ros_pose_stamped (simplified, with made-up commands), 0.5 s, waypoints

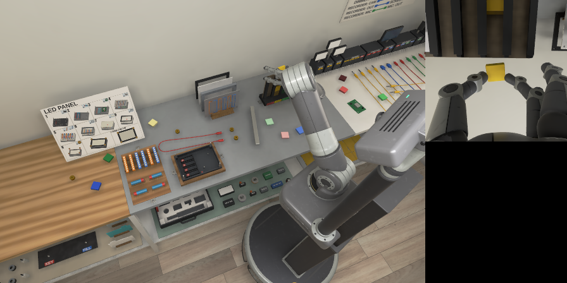R 634 -337 244, 90 -30 -31, 32 95 3, 35, tips 0 -30 176, 30 100 173, 0 29 178, -30 100 173. Base. Camera -49 676 1334, 43 -33 -84, -62 -79 0
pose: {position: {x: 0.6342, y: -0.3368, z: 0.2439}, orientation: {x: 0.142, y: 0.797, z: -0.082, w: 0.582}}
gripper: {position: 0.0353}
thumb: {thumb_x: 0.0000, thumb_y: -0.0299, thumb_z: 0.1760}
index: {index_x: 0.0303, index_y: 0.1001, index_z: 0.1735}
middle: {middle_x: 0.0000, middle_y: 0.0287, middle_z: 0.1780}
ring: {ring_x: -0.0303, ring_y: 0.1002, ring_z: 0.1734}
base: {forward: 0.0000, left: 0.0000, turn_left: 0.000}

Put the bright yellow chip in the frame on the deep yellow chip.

pose: {position: {x: 0.6260, y: -0.3353, z: 0.2377}, orientation: {x: 0.106, y: 0.695, z: -0.100, w: 0.704}}
gripper: {position: 0.0206}
thumb: {thumb_x: 0.0000, thumb_y: -0.0244, thumb_z: 0.1751}
index: {index_x: 0.0303, index_y: 0.1002, index_z: 0.1734}
middle: {middle_x: 0.0000, middle_y: 0.0202, middle_z: 0.1760}
ring: {ring_x: -0.0303, ring_y: 0.0999, ring_z: 0.1733}
base: {forward: -0.0001, left: 0.0000, turn_left: 0.000}
